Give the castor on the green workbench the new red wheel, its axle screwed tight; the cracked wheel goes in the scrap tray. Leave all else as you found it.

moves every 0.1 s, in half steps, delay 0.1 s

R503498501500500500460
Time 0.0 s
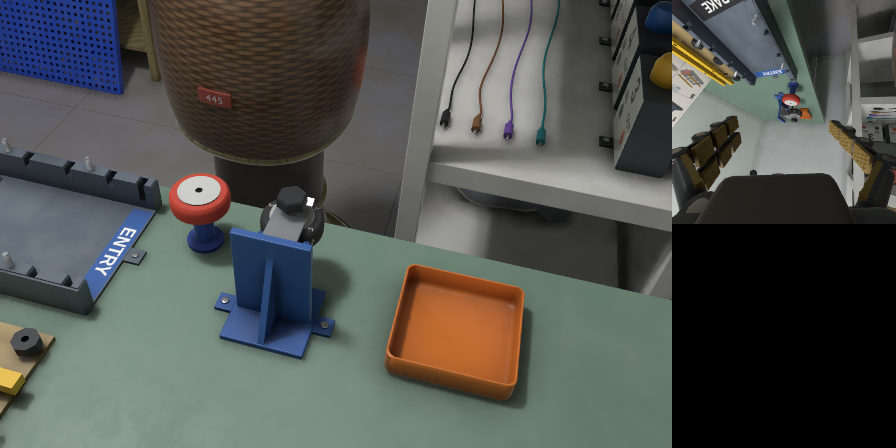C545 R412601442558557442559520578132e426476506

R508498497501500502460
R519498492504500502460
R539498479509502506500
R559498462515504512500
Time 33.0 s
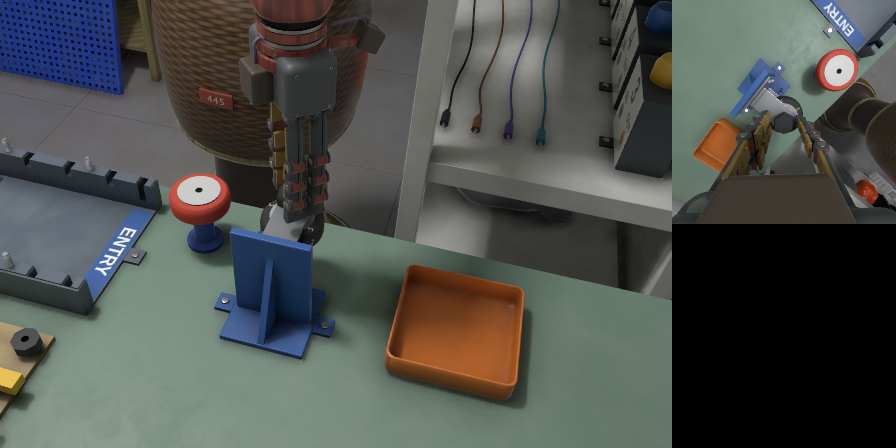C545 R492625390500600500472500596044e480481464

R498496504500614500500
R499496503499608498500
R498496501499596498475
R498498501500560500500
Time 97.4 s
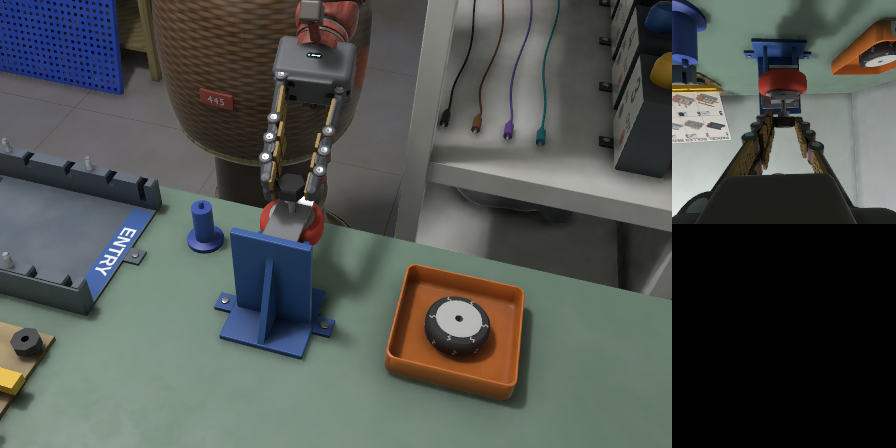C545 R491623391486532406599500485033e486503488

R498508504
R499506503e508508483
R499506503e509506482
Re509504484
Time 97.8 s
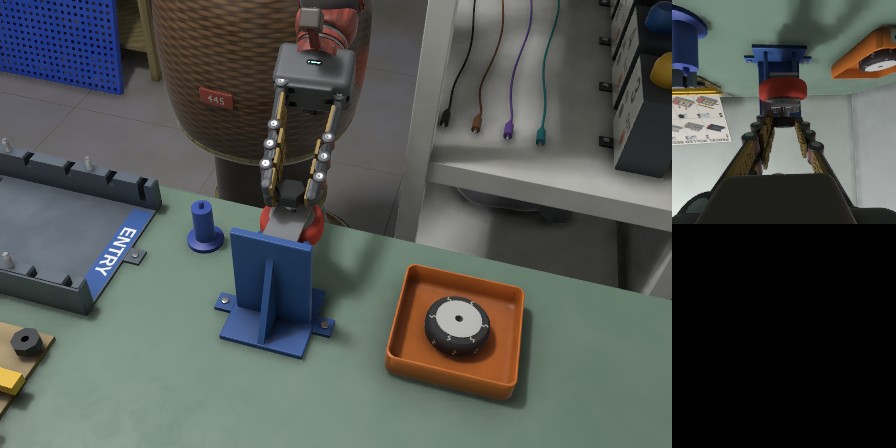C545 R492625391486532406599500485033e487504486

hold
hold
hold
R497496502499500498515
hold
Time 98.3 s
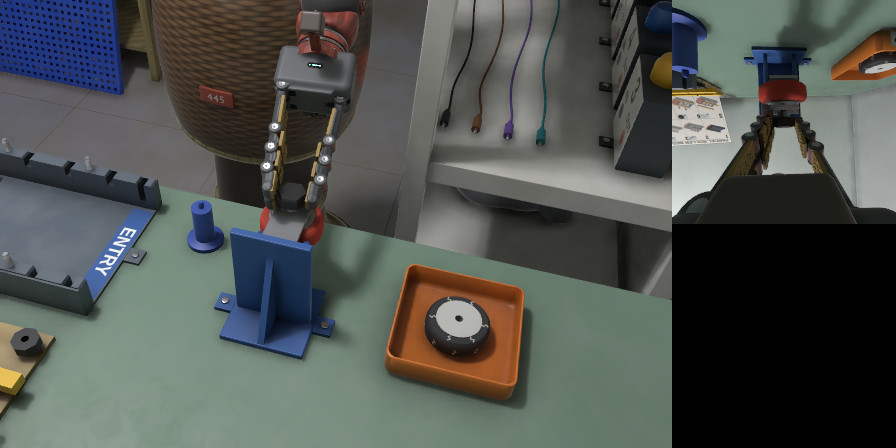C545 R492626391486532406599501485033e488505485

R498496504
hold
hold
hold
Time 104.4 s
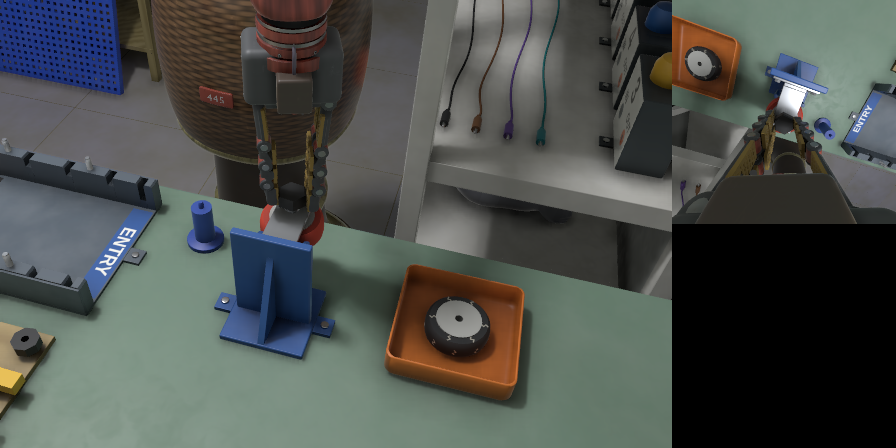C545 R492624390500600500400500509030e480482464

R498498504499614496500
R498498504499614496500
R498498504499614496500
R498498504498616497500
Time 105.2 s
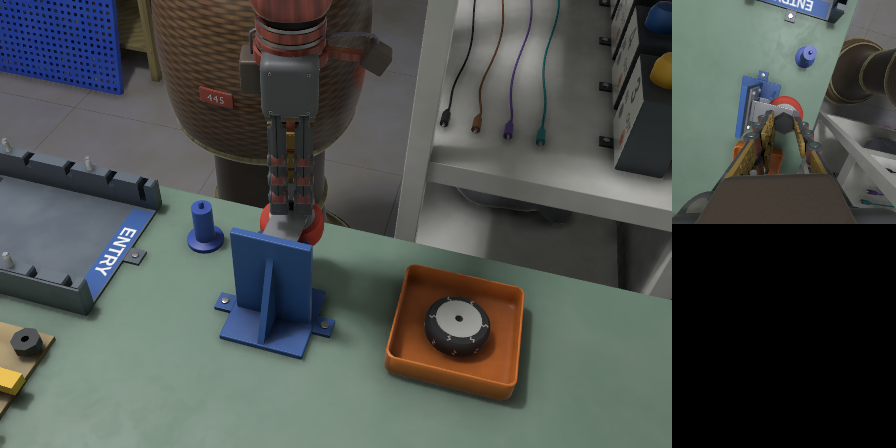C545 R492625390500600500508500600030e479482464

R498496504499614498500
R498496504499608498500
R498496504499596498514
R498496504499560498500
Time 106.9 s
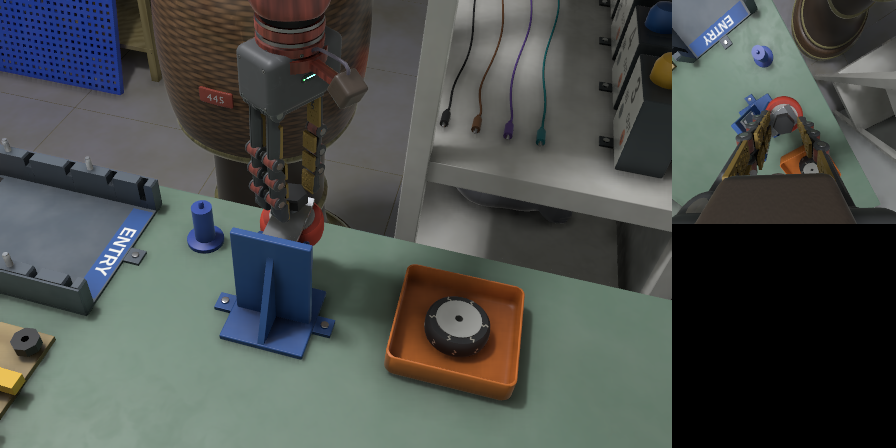C545 R492625390500600499564500577044e479482464

R497496502501384502500
R498498504499384503500
R499496503498384501500
R499496503500386500500
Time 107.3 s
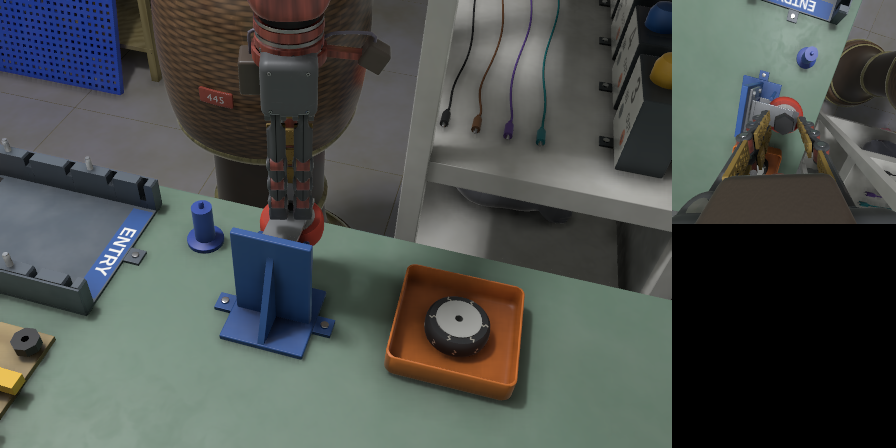C545 R492625390500600500485500599044e479482464

R499496503500386500500
R499498503498384501500
R499498503498384501500
R498496504499384503500
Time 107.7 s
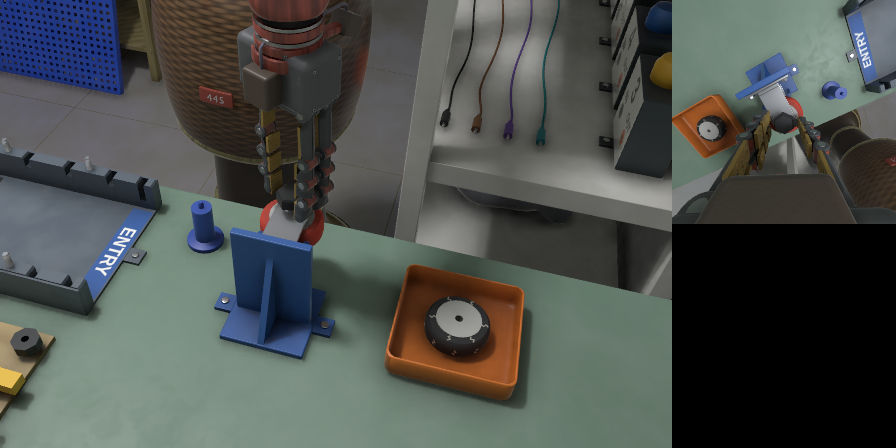C545 R492625390501600500412501547044e479482464

R498496501499386503500
R498496501498386501500
R499498503500384500500
R498498504499384503500
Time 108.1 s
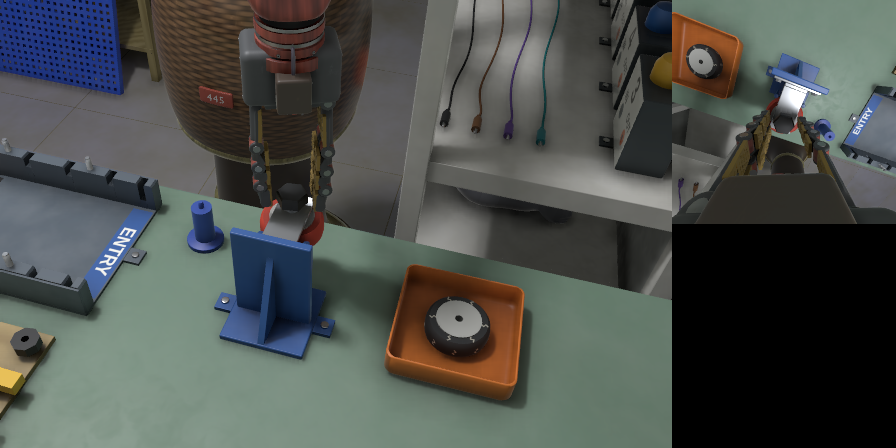C545 R492625390501600500406501466044e479482464

R499496503499386503500
R499496503498386501500
R499496503500384500500
R498498504500384500500
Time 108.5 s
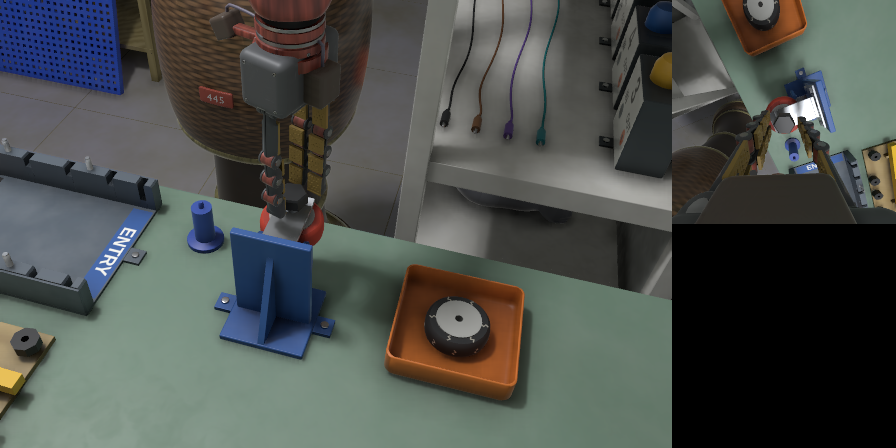C545 R492625390500600500453500412044e479482464

R498496501498384501500
R498496501498386501500
R499496503498386501500
R499496503498392501500
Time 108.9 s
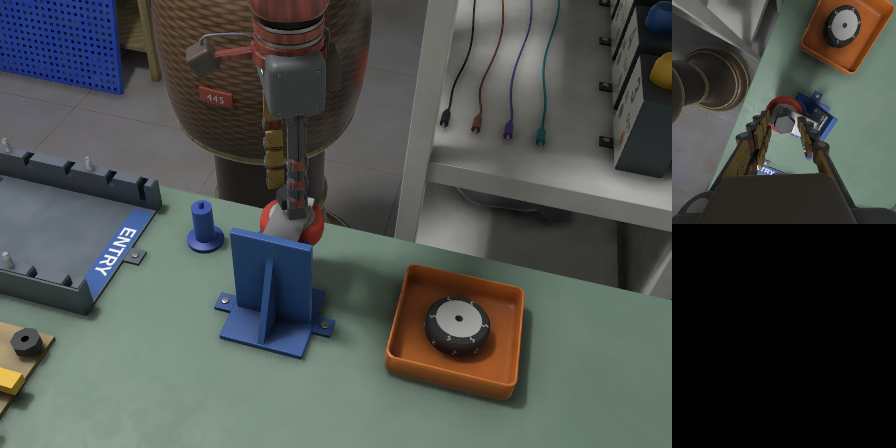C545 R492625390501600500534500406044e479482464

R499496503498404501475
R499496503498440501500
R499498503500474500500
hold
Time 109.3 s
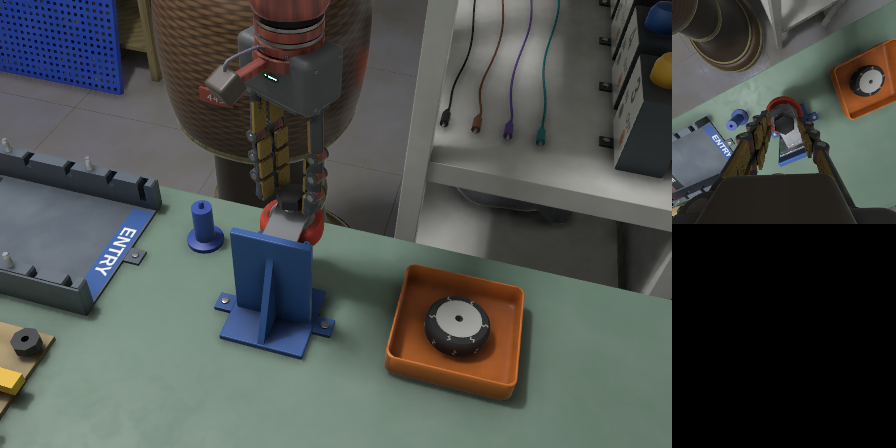C545 R492625390501600499579499439044e479482465

hold
hold
hold
hold
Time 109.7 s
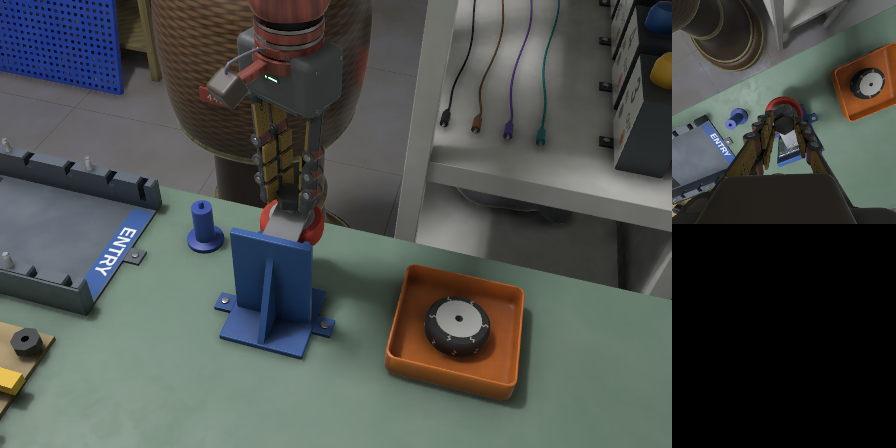C545 R492625390501600500580499440031e479482464

hold
R499496503500530500500
R499496503500562500500
R499496503500590500500
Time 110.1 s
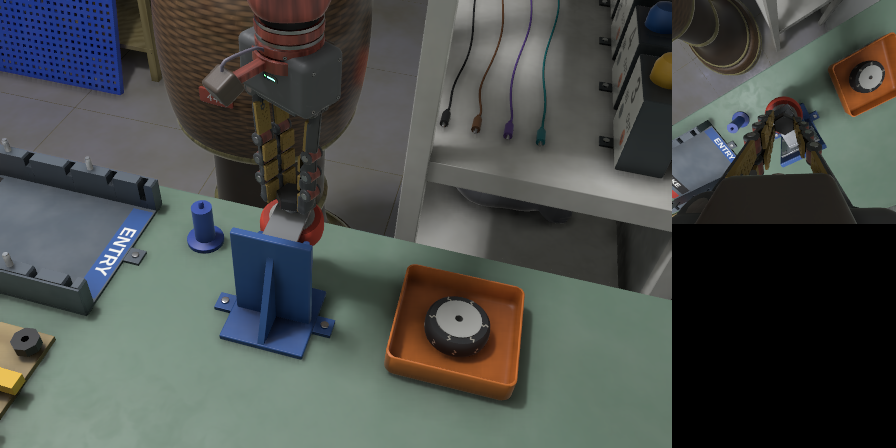C545 R492625390500600500565499424030e479482464

R498496504500606500500
R498496504501614497500
R498496504501614497500
R498496504501614497500
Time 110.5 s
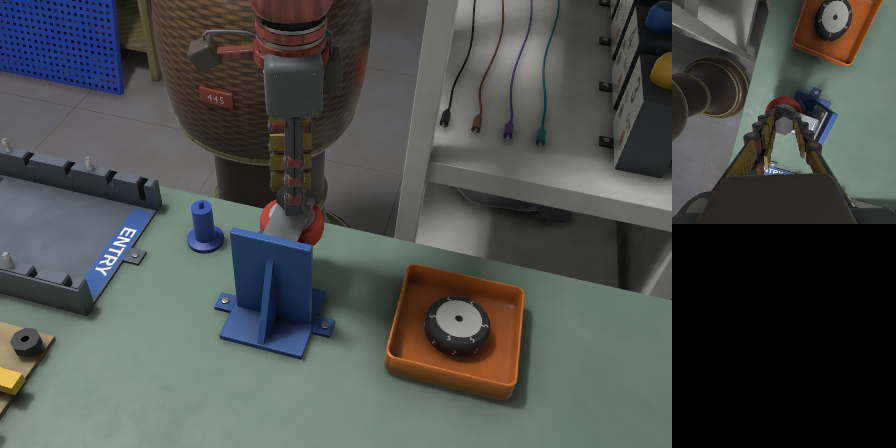C545 R492625390500600500502500400030e479482465

R498496504501616497500
R498496504501616497500
R498496504501616497500
R498496504499616496500
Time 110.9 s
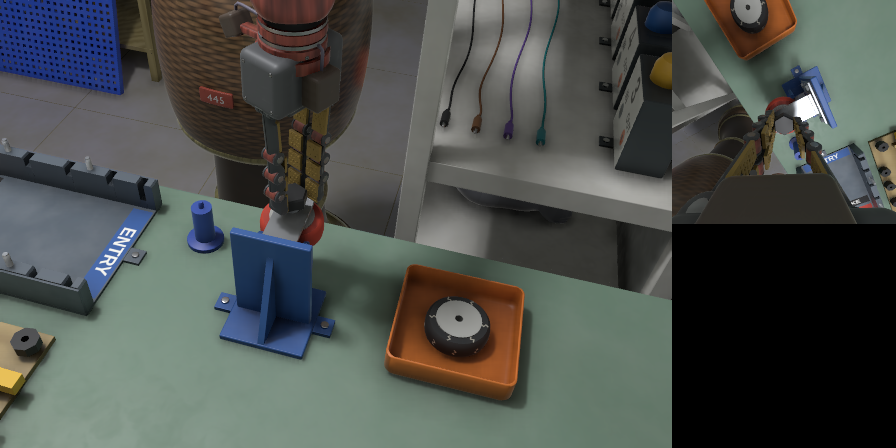C545 R492625390499600500420499439030e480482464

R498496504499616496500
R498496504499616496500
R498496504499616496500
R498496504499616496500
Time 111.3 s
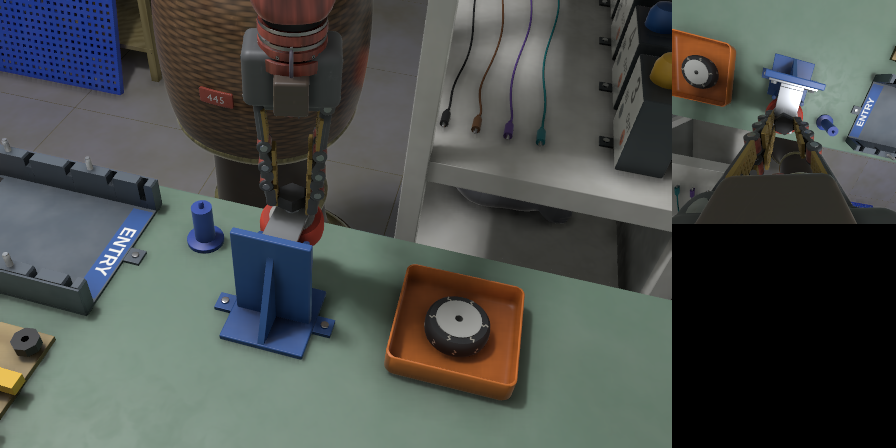C545 R492625390499600500402499519030e480482464

R499496506499614496500
R499496506498614497500
R499496506498616497500
R499496506498616497500
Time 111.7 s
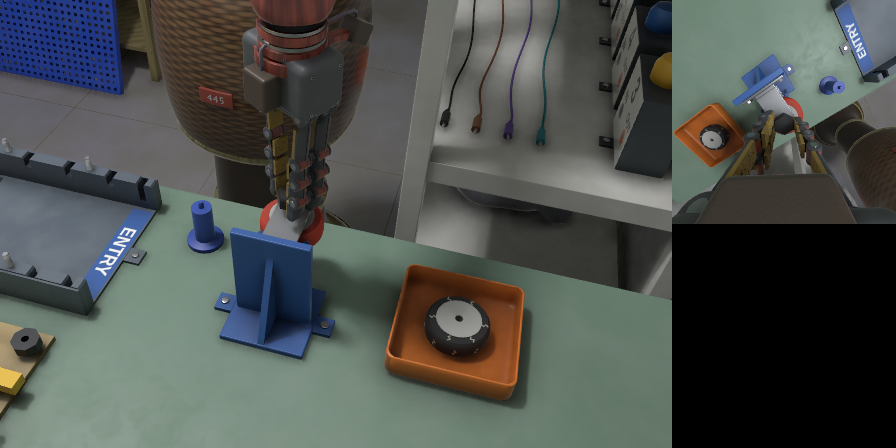C545 R492625390499600501439499579030e480482464

R499496506498616497500
R499496506496616498500
R501496504496616498500
R499496503496616498500
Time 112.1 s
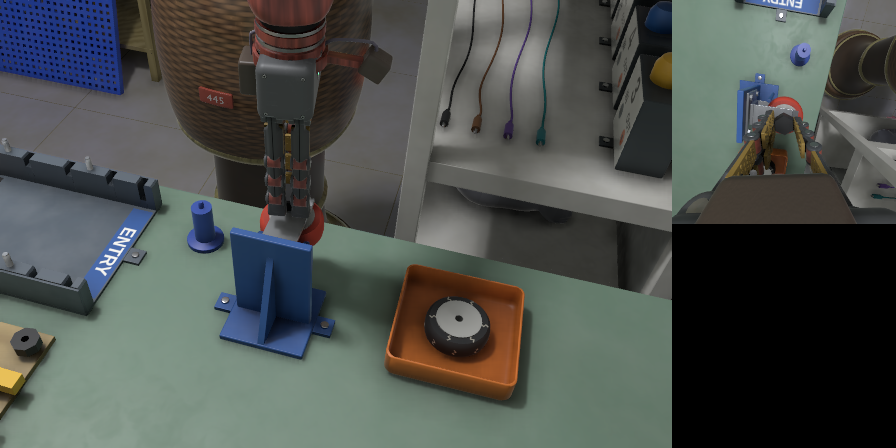C545 R492625390500600501518499598030e480482464

R499496503497614499500
R499496503499608498500
R499496503499596498514
R499496503499562498500
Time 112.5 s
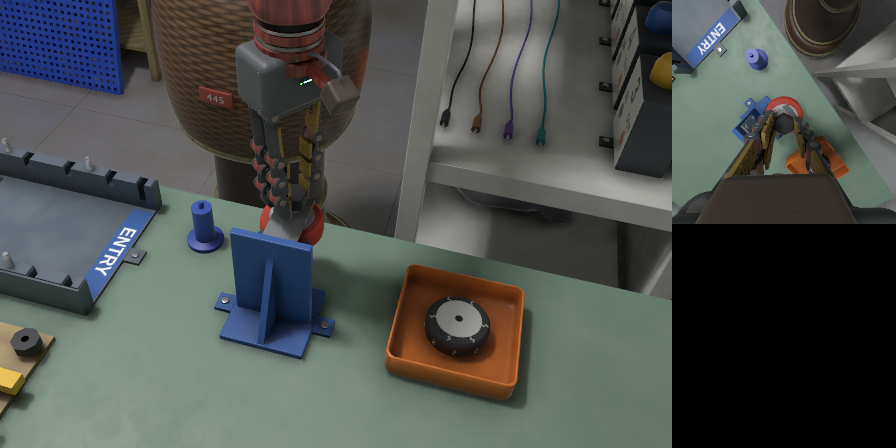C545 R492625390500600500583499556030e479482464

R499496503497526499500
hold
hold
hold
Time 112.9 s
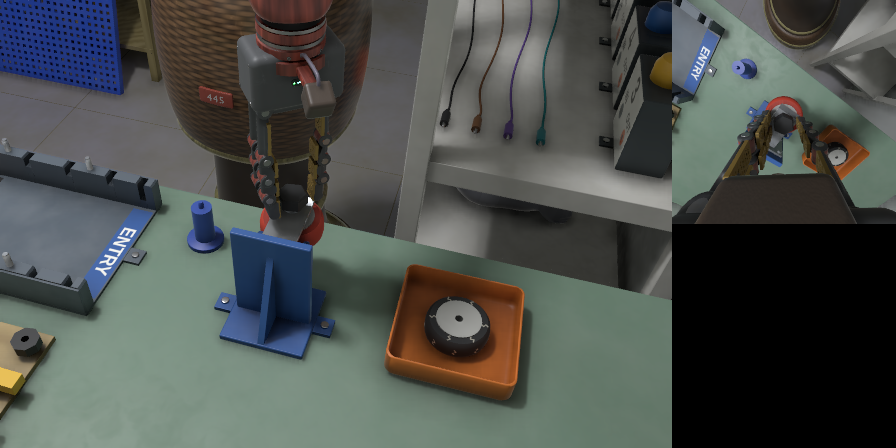C545 R492625390500600499592500538044e479482465

hold
hold
hold
R499496503500472500500
R499496503500438500500
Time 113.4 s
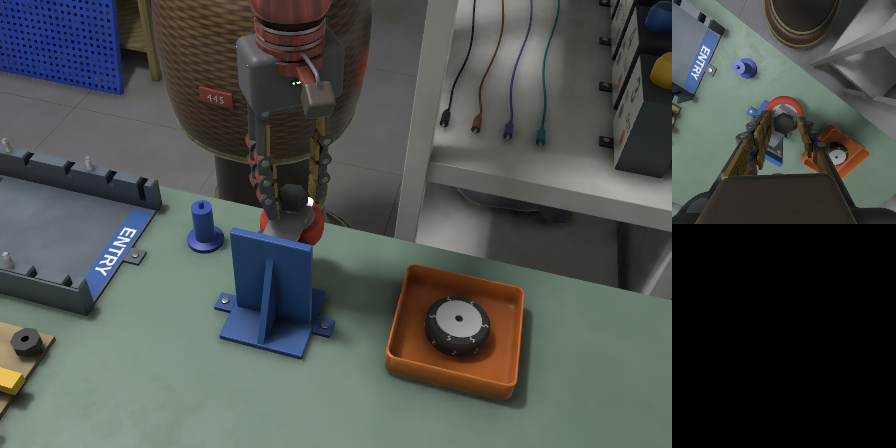C545 R492625390500600499589500545044e479482464

R499496503500410500500
R498496504500394500500
R498496504499388503500
R498496501499386503500
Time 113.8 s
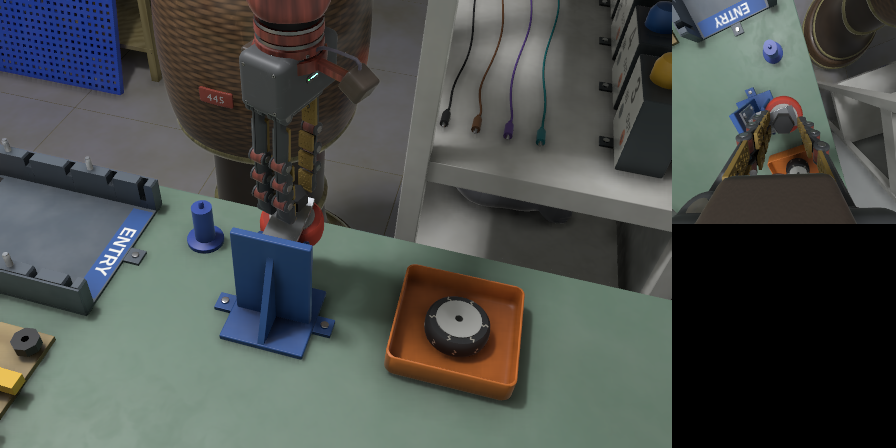C545 R492625390501600500547500588044e479482464

R499496503498384501500
R499496503500384500500
R498496504500386500500
R498496501498386501500
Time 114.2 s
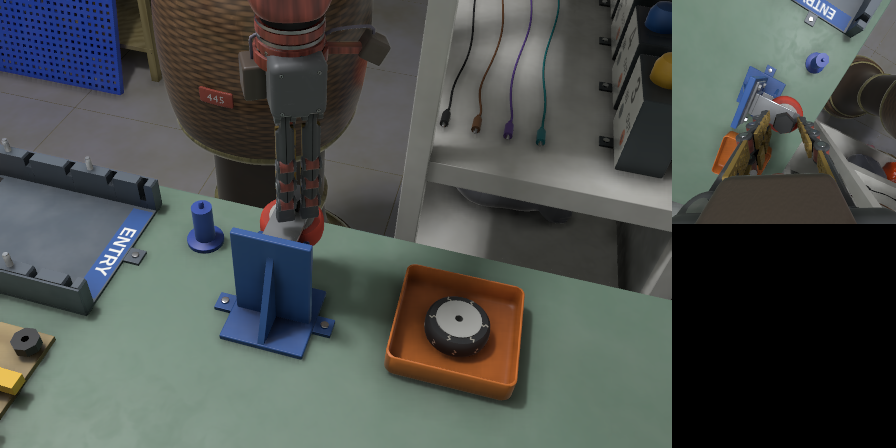C545 R492625390501600500456500590044e479482464

R498498501498384501500
R499498503499384503500
R498496504499384503500
R498496504498384501500
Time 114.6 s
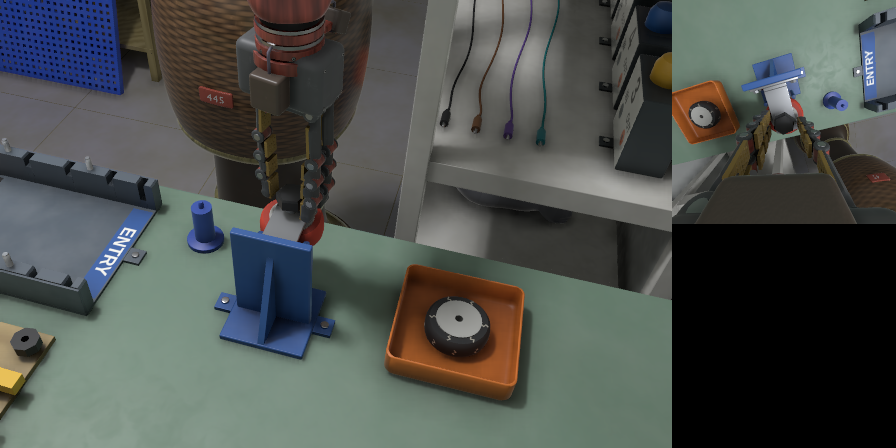C545 R492625390500600500407500538044e479482464

R499496503500386500500
R499496503501386502500
R498496501499384503500
R499498503498384501500
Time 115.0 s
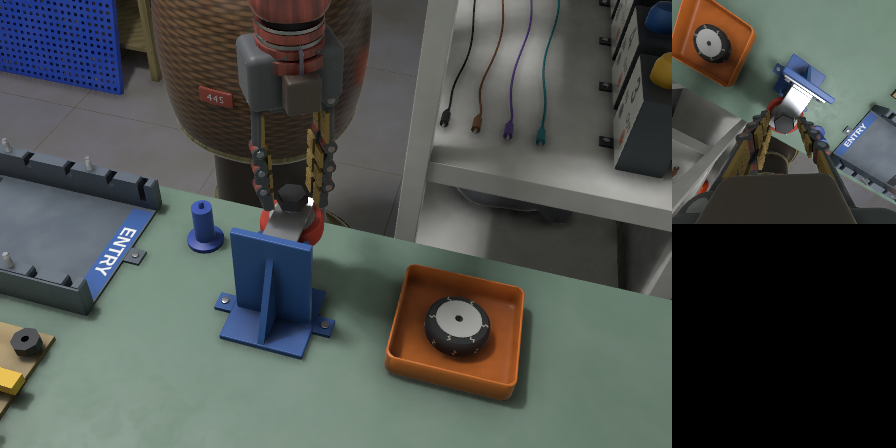C545 R492625390500600500415500447044e479482464

R498498504498386501500
R498496504498386501500
R499496503498384501500
R499496503499384503500
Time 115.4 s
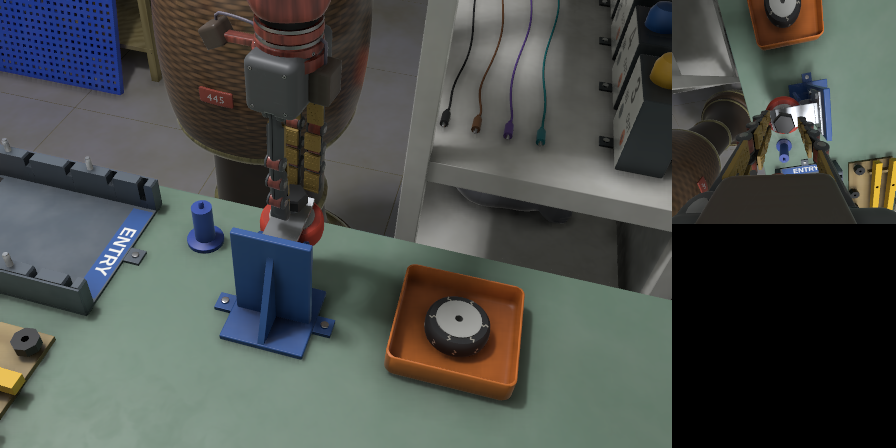C545 R492625390501600499482500402044e479482465

R498496501499384503500
R498496501500386500500
R499496503500392500500
R499498503498406501475
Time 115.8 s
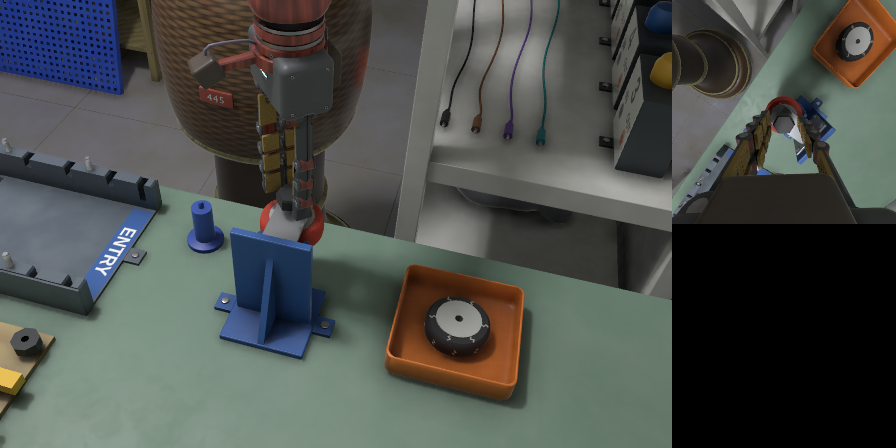C545 R492625390501600500552500414044e479482464

R499496503498440501500
R498496504500474500500
hold
hold
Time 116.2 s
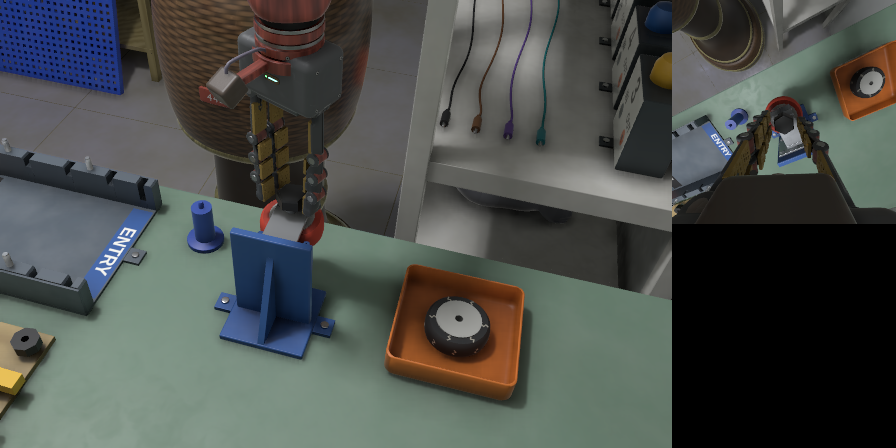C545 R492625390501600500579499439037e479482465

hold
hold
hold
hold
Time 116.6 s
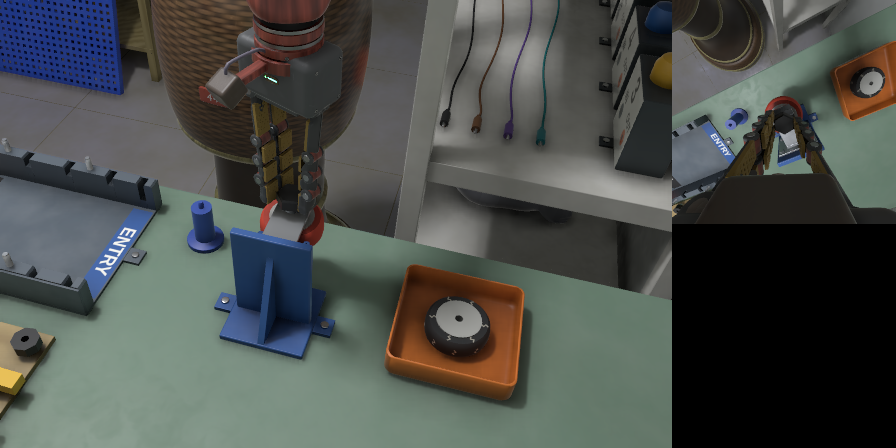C545 R492625390501600500579499439030e479482465

R499498503500530500500
R499498503500562500500
R499498503500588500500
R499498503501604497500
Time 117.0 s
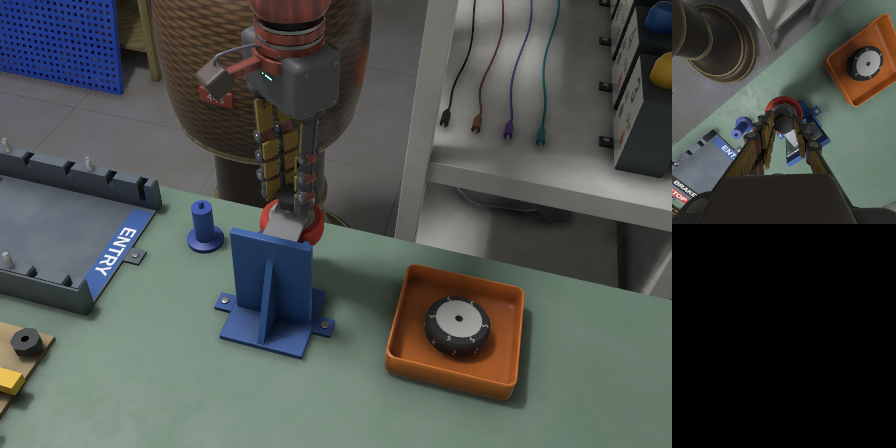C545 R492625390500600500558499419030e479482465

R499498503501614497500
R499498503501616497500
R499498503501616497500
R499498503501616497500
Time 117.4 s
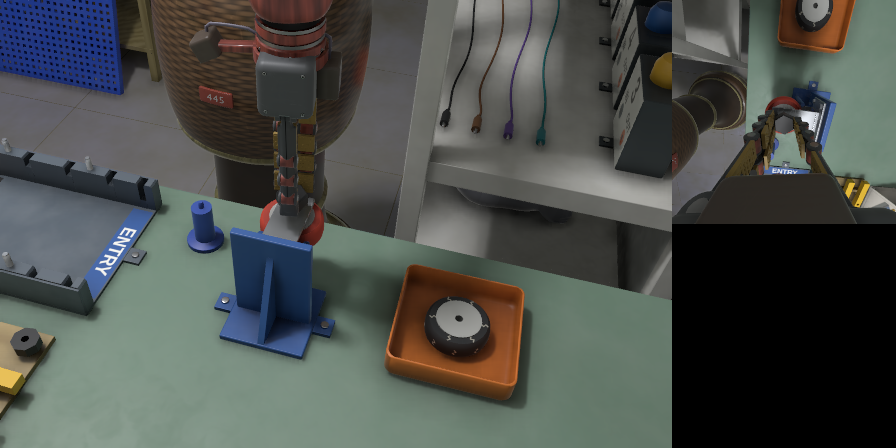C545 R492625390500600500471500404030e480482464

R499498503501616497500
R499498503499614496500
R499498503499614496500
R499498503499616496500
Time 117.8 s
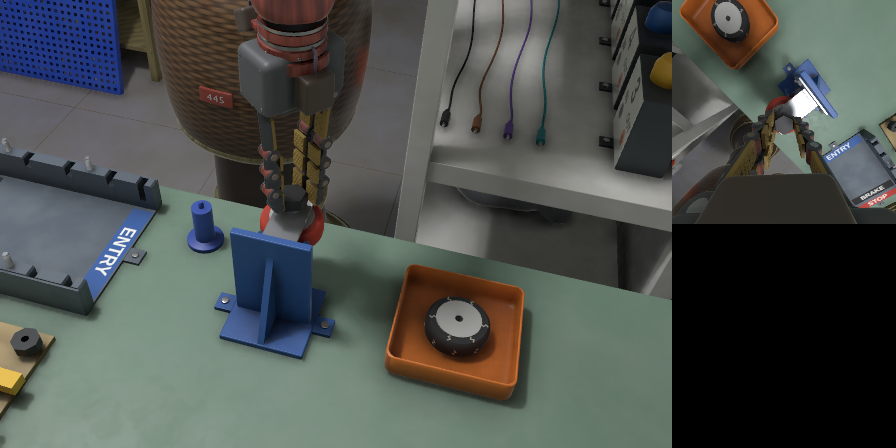C545 R492625390499600500415499448030e480482464

R499498503499616496500
R499498503498616497500
R499498503498616497500
R498498504498616497500
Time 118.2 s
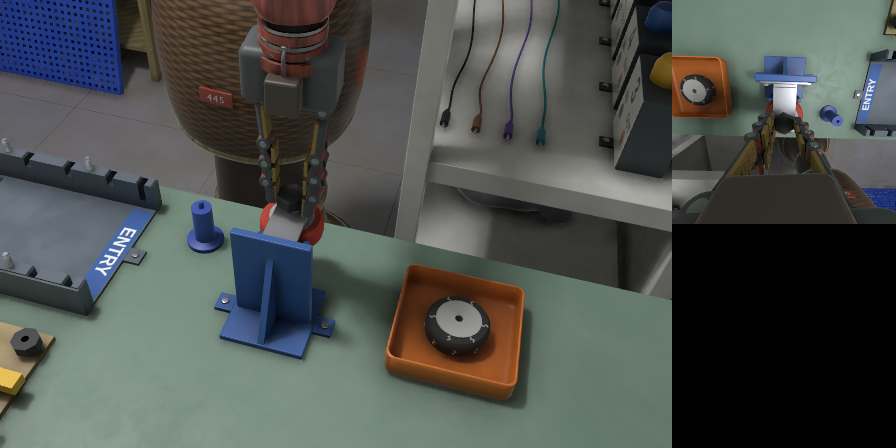C545 R492625390499600501408499539030e480483464

R498498504497614495500
R498498504497614495500
R498496504498616497500
R498496504498616497500
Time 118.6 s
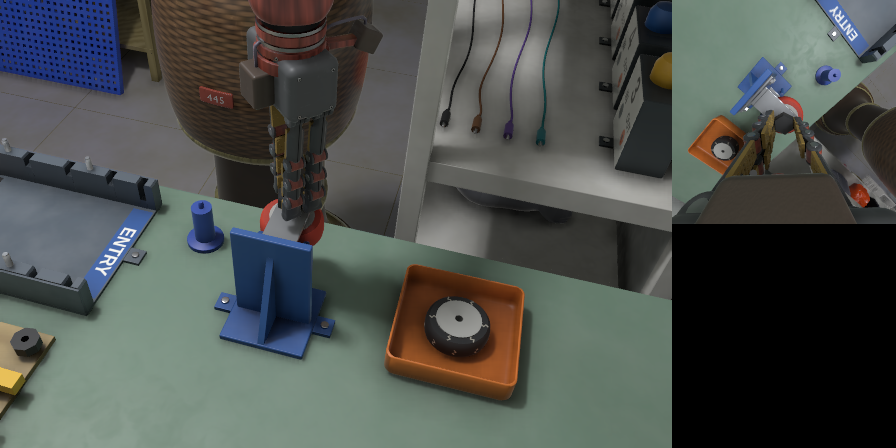C545 R492625390500600501457499590030e479483464

R498496504499616498500
R498496504499616498500
R498496504499614498500
R498496504499614498500
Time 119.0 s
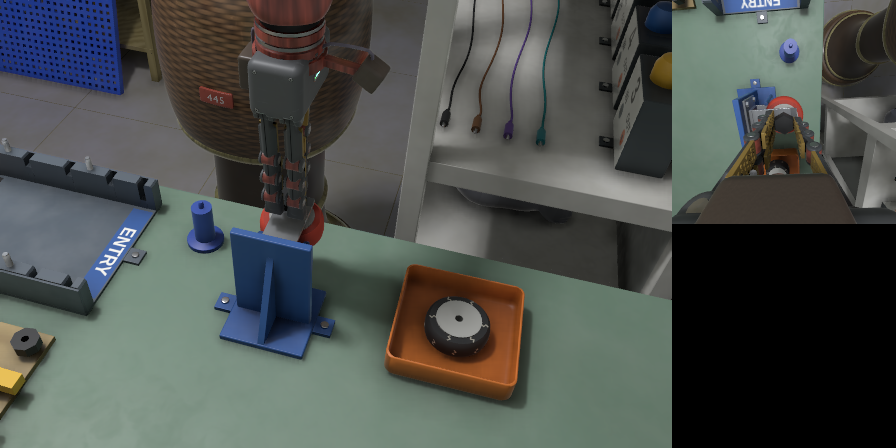C545 R492625390500600500538499592030e479483464

R498496504499608498500
R498496504499596498514
R498496504499560498500
R499496503499526498500
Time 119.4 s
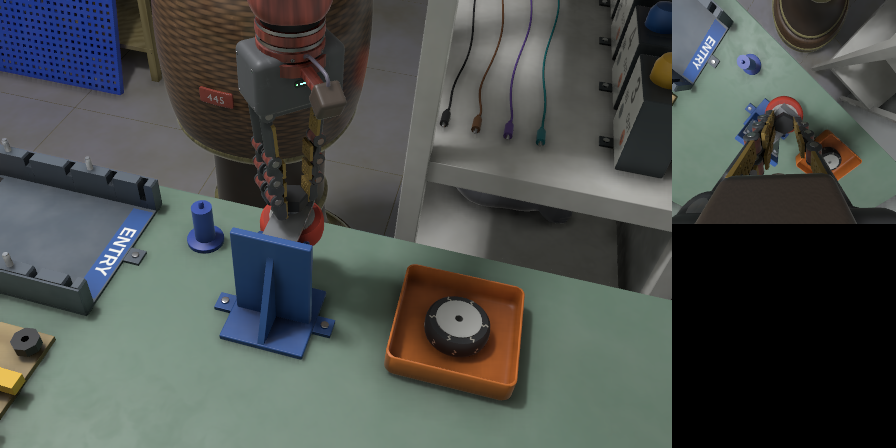C545 R492625390500600500591500541030e479482464

hold
R499496503
hold
hold
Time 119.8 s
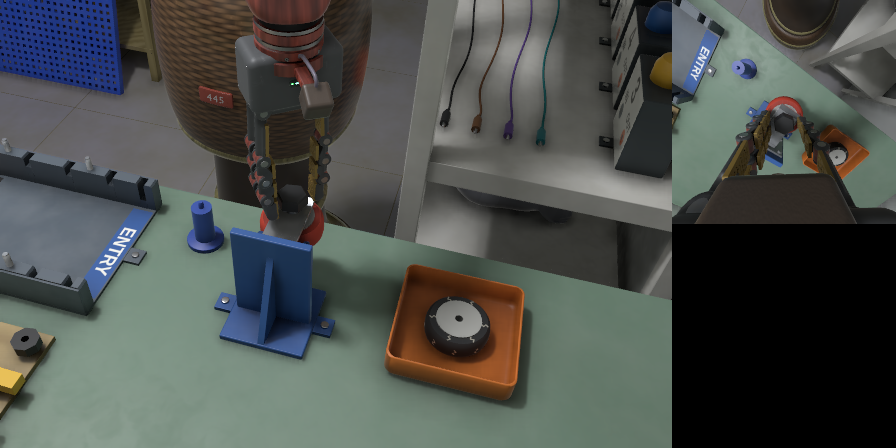C545 R492625390501600500592499538044e479482464

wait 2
R499496503498470501500
R499496503498438501500
R499496503500412500500
R497496502501396502500
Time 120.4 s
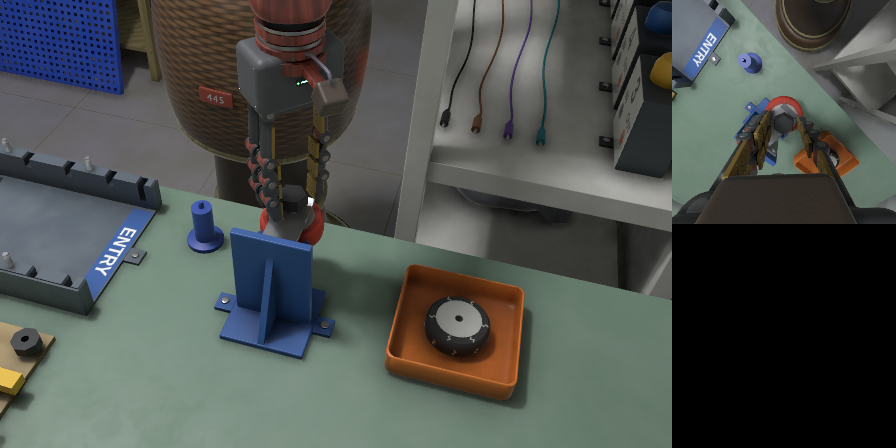C545 R492625390501600499577500563044e479482465

R497498502499386503500
R499498503498384501500
R499496503500384500500
R499496503500384500500
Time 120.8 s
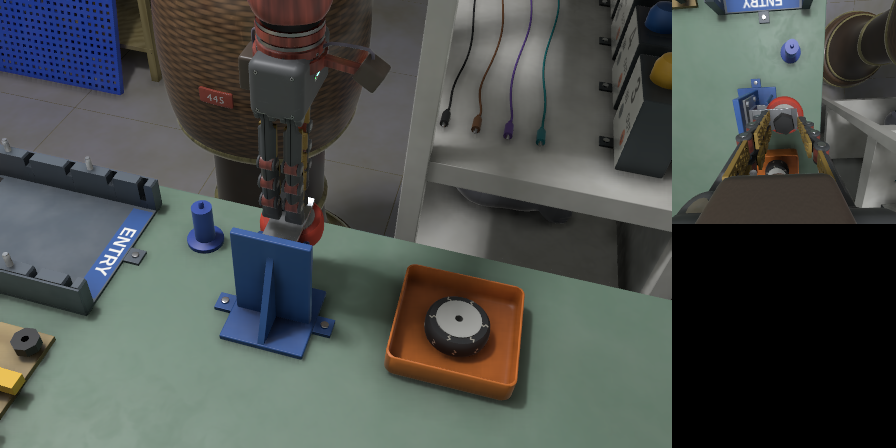C545 R492625390500600500517500599044e479483464

R497496502498386501500
R498496504498386501500
R499496503499384503500
R499496503499384503500
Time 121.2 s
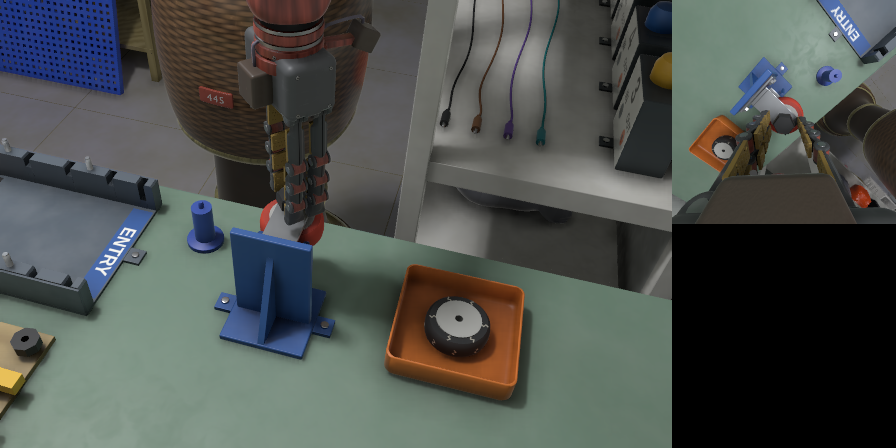C545 R492625390501600500439501579044e479482465

R498496501498386501500
R498496501500386500500
R498498504501384502500
R499498503499384503500
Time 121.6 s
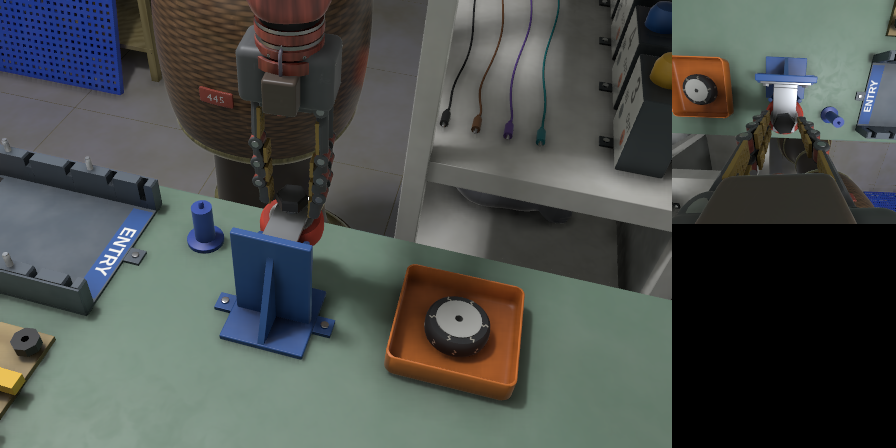C545 R492625390501600500400501507044e479482465

R499496503498384501500
R499496503498386501500
R498496504498386501500
R499496503501384502500
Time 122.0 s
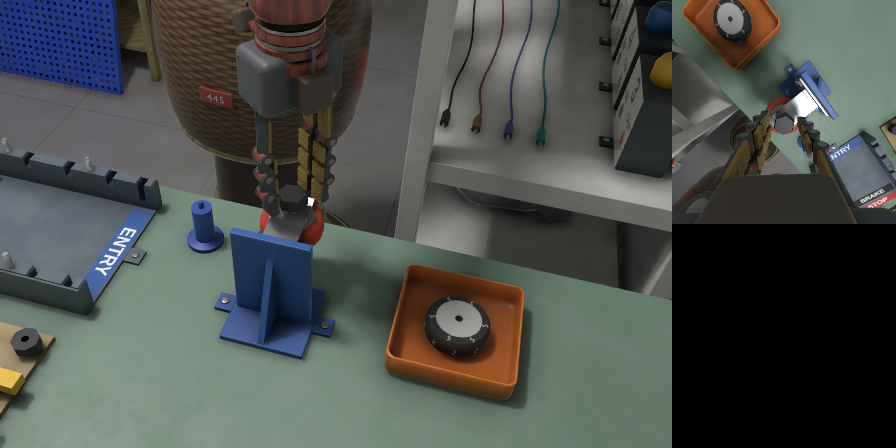C545 R492625390500600499428500431044e479482465

R498496501501384502500
R498496501498384501500
R498498504498386501500
R498496504498386501500
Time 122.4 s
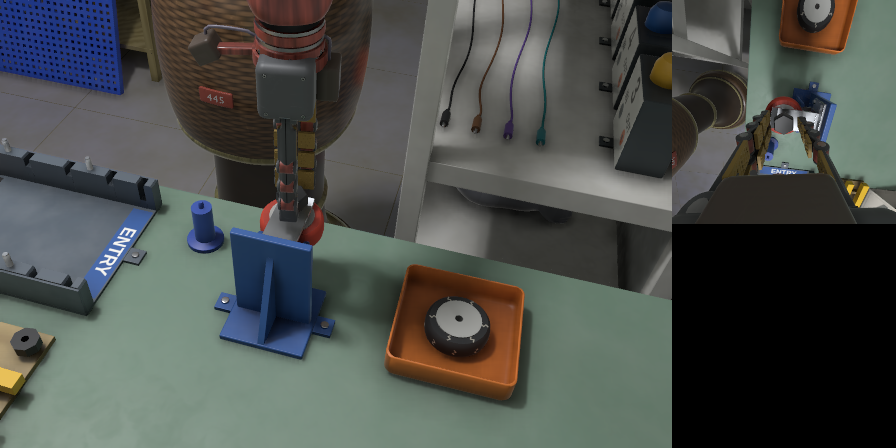C545 R492625390500600500503500400044e479483464

R499496503498392501500
R499496503500404500475
R499496503500440500500
R498496501500474500500
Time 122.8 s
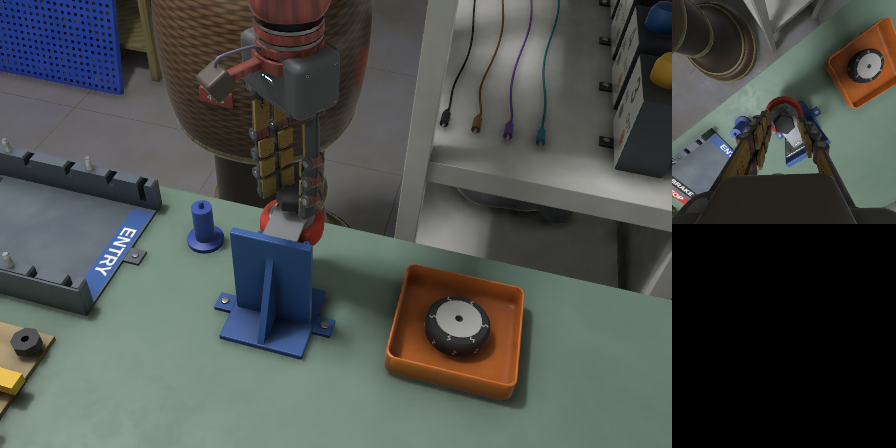C545 R492625390501600500576499435044e479483464

hold
hold
hold
hold
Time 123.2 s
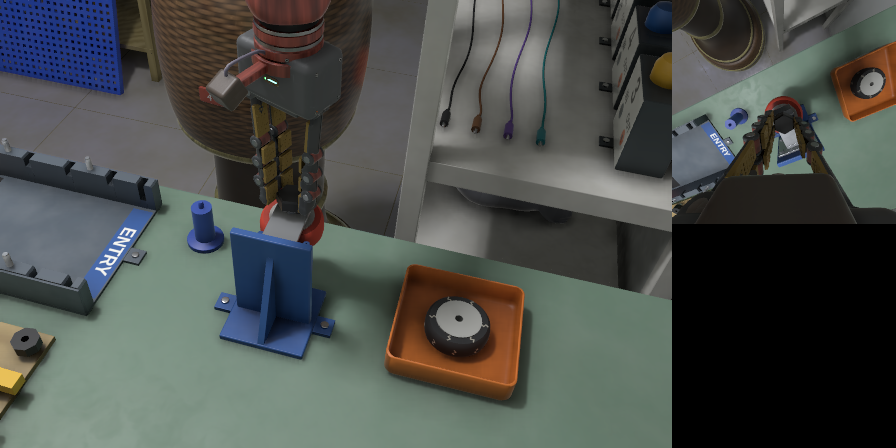C545 R492625390501600500580499440031e479483464

hold
hold
R499496503500530500500
R499496503500562500500
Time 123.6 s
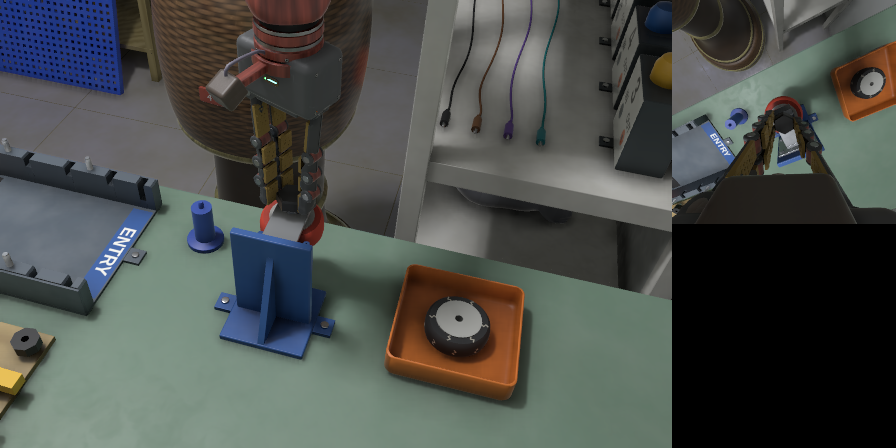C545 R492625390501600500578499438030e479483464

R499496503500590500500
R499496503499606498500
R499496503499614498500
R499496503501614497500
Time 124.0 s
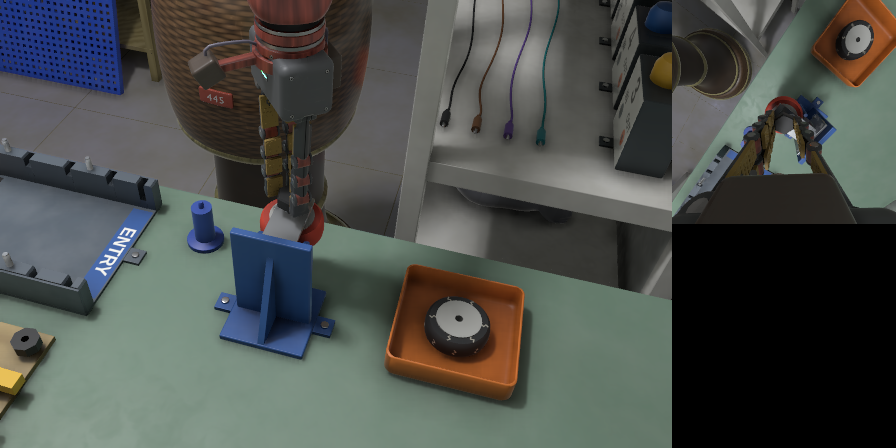C545 R492625390500600500532500405030e479483465

R499496503501614497500
R499496503501616497500
R499498503501616497500
R499498503499616496500
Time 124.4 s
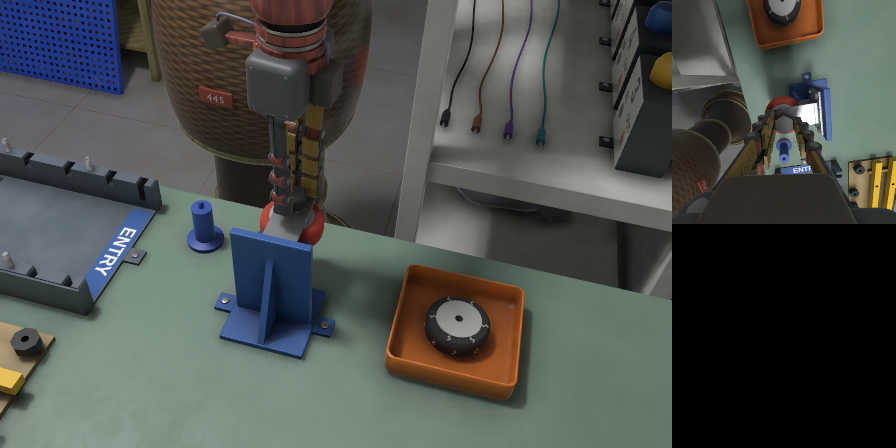C545 R492625390499600500443500418030e480483464

R499498503499616496500
R499498503499616496500
R498496501499616496500
R498496501499616496500
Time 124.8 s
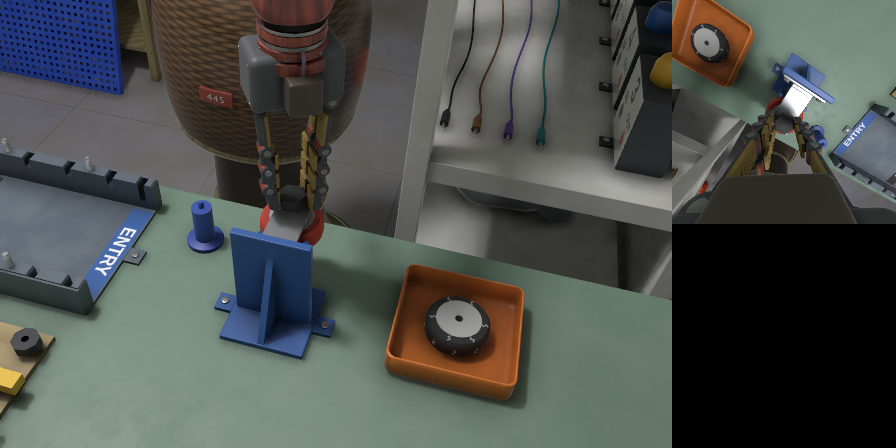C545 R492625390499600500403499477030e480483464

R498496501498616497500
R498496501498616497500
R498496501498616497500
R498496504498614497500
